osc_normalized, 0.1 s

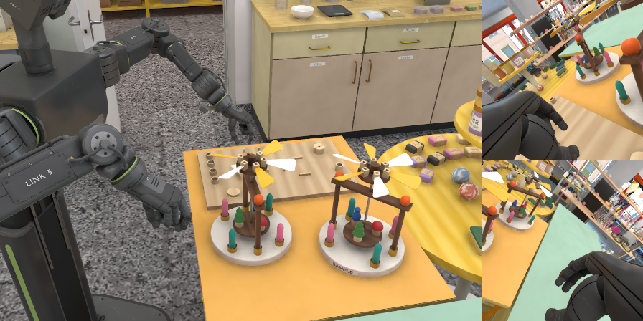R 454 -250 334, 0 0 -100, 99 17 0, 30, tips 12 18 104, 20 61 105, 6 60 105, -8 34 55, -18 33 50. L 446 329 172, 15 -13 -98, -99 -7 -14, 13, tips 13 -21 104, 13 -57 105, 5 -37 62, -9 -34 56, -18 -32 50. Base. Camera 758 -842 909, -22 80 -56, 97 26 -1

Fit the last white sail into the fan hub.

[0.000, 0.000, 0.000, 0.000, 0.000, 0.000, 0.26, 0.000, 0.000, 0.000, 0.000, 0.000, 0.000, 0.000, 0.000, 0.000, 0.000, 0.000, 0.000, 0.000, 0.000, 0.000, -0.015, 0.029, -0.133, -0.002, -0.019, 0.161, 0.67, 0.000, 0.000, 0.000, 0.000, 0.000, 0.000, 0.000, 0.000, 0.000, 0.000, 0.000, 0.000, 0.000, 0.000, 0.000, 0.000, 0.000, 0.000]
